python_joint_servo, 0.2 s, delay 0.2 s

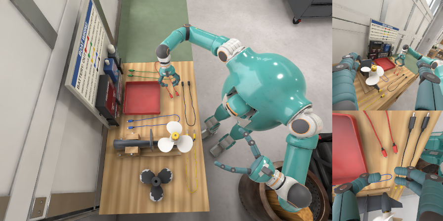R joints 12 74 17 122 99 -98 -117, 333 -349 125, 2 35 -94, -89 44 15, 26, tips 0 -22 129, 12 21 131, -12 21 131. L joints 49 47 19 125 -73 71 -87, 406 138 426, 27 -96 -9, -93 -29 23, 126, tips 0 75 145, 12 -74 147, -12 -74 147. Torso joints 457. Base. Camera 663 127 1063, -21 -34 -92, -83 55 -1
right.servo_j([0.215, 1.287, 0.291, 2.130, 1.732, -1.712, -2.036])
right.gripper.move(0.026)
right.move_thumb(0.000, -0.022, 0.129)
right.move_index(0.012, 0.021, 0.131)
right.move_middle(-0.012, 0.021, 0.131)
left.servo_j([0.862, 0.813, 0.333, 2.176, -1.268, 1.246, -1.512])
left.gripper.move(0.126)
left.move_thumb(0.000, 0.075, 0.145)
left.move_index(0.012, -0.074, 0.147)
left.move_middle(-0.012, -0.074, 0.147)
torso.move(0.457)
base.move(0.000, 0.000, 0.000)

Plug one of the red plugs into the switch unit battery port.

right.servo_j([0.264, 1.264, 0.059, 2.032, 1.701, -1.673, -2.537])
right.gripper.move(0.025)
right.move_thumb(0.000, -0.023, 0.129)
left.servo_j([0.864, 0.814, 0.334, 2.176, -1.267, 1.245, -1.511])
